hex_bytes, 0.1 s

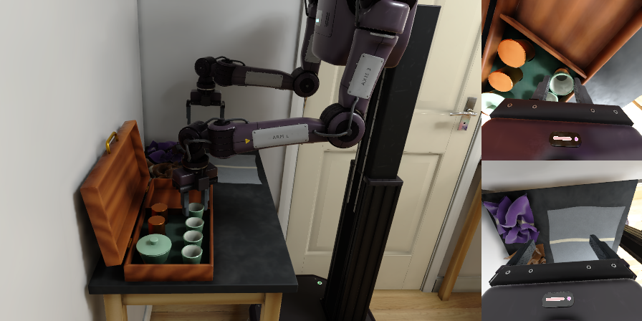R -107 452 1321, 0 100 0, 100 0 8, 110. L -92 537 852, 0 100 1, 82 -1 58, 46. Base. Camera 600, 3 41 91, 100 -6 0

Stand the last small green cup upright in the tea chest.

8008008008008008000007FF8018198008008009FE800800800
